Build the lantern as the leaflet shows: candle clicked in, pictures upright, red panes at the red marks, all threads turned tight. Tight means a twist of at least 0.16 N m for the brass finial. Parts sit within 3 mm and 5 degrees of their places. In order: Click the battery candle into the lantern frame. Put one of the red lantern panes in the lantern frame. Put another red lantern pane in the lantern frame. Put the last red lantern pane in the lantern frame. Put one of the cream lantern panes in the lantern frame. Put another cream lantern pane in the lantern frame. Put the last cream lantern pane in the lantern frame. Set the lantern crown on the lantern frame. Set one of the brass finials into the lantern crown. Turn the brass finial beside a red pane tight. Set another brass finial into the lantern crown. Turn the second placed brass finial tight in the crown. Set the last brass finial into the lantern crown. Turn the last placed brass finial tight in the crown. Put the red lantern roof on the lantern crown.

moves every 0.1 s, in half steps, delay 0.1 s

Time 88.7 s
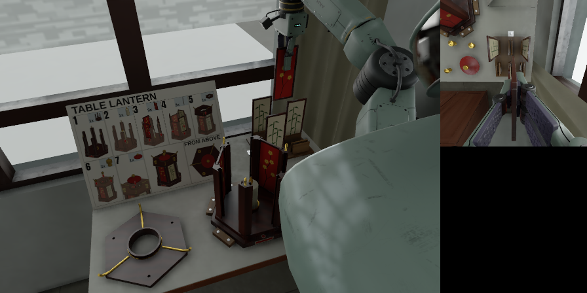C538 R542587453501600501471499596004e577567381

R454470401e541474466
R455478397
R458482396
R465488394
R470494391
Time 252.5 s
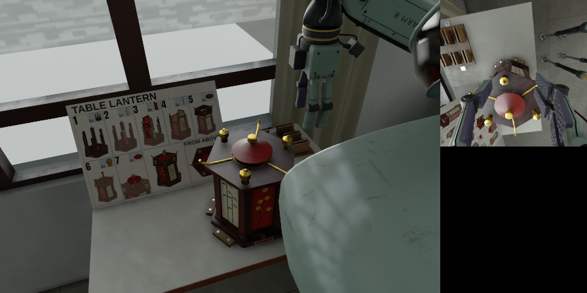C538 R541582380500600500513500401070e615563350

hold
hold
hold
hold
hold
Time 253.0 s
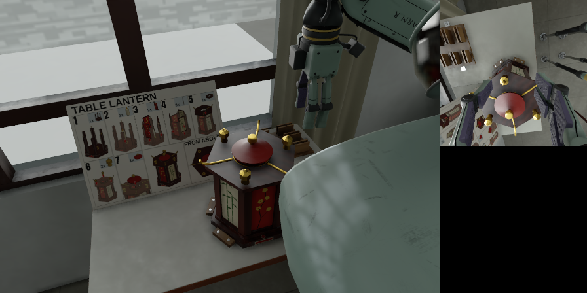C538 R541582380500600500513500401070e615563350

done
